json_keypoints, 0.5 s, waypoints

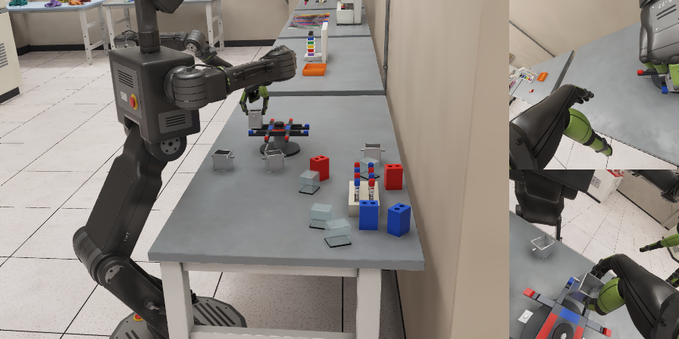R 429 76 1000, -10 -10 -99, -77 63 1, 40, tips 15 18 124, 23 74 125, 6 74 125, -10 43 56, -22 42 51. L 422 275 1048, 0 0 -100, -100 0 0, 96, tips 15 12 123, 21 -106 124, 4 -106 125, -13 -107 122, -28 -104 102. Base. Camera -639 -1641 1606, 48 79 -38, 84 -54 -5
{"right": {"points": [440.6, 88.0, 1118.8, 452.2, 57.2, 999.6, 405.3, 95.4, 1000.5], "thumb": [14.8, 18.5, 124.4], "index": [23.2, 74.2, 125.3], "middle": [6.0, 73.8, 125.4], "ring": [-10.0, 43.1, 55.8], "little": [-21.8, 41.6, 51.3]}, "left": {"points": [421.9, 275.6, 1167.9, 363.8, 275.2, 1047.9, 479.8, 275.3, 1047.8], "thumb": [15.1, 12.0, 123.1], "index": [21.1, -105.7, 124.2], "middle": [4.0, -106.2, 125.3], "ring": [-12.5, -106.9, 121.5], "little": [-28.1, -104.4, 102.2]}, "base": [0.0, 0.0, 0.000]}

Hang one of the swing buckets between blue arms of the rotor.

{"right": {"points": [426.1, 71.3, 1101.9, 441.9, 57.1, 981.6, 406.3, 86.0, 982.3], "thumb": [15.7, 41.7, 119.3], "index": [22.4, 64.5, 123.9], "middle": [6.3, 59.7, 121.1], "ring": [-10.4, 42.6, 55.9], "little": [-21.3, 41.1, 51.7]}, "left": {"points": [421.6, 275.3, 1168.1, 363.6, 274.8, 1048.1, 479.6, 274.9, 1048.0]}}
